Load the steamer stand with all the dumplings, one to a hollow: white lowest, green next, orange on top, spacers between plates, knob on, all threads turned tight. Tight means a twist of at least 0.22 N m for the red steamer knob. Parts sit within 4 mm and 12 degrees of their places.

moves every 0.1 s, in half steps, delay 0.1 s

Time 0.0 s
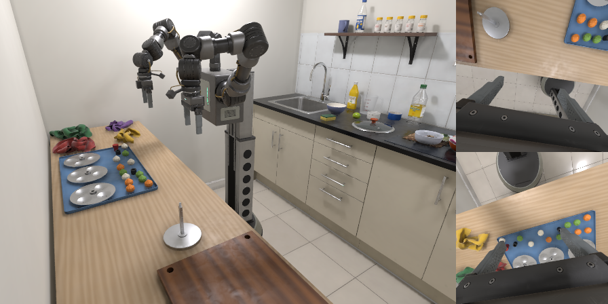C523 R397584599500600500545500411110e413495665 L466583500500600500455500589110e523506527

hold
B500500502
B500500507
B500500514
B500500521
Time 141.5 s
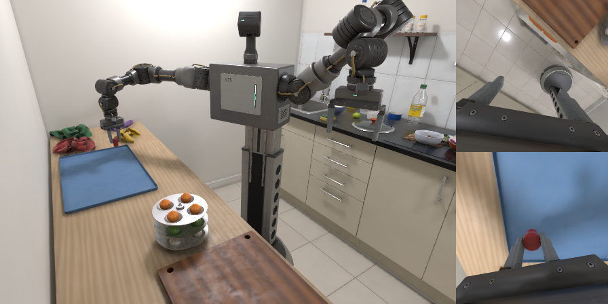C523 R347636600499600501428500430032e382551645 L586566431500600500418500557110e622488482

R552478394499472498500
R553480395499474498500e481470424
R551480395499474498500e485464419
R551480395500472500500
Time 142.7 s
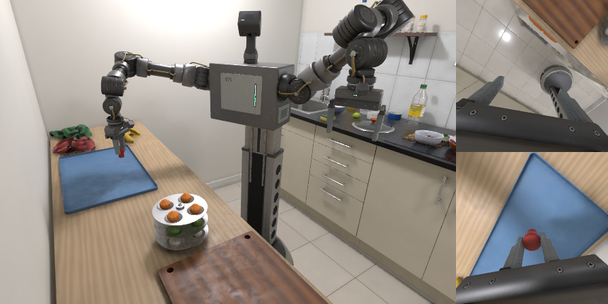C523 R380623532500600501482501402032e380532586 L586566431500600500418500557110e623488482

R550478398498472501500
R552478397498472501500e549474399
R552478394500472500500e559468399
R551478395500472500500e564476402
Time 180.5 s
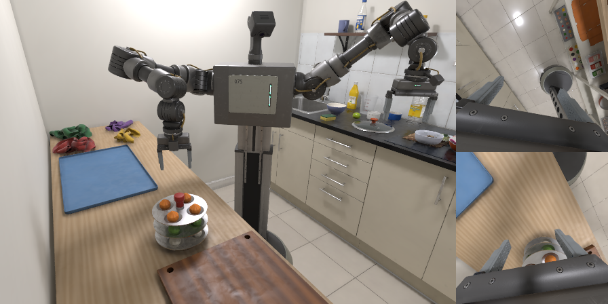C523 R451615479500600500599500513090e405524513 L645566468500600500402500518110e658488529

done
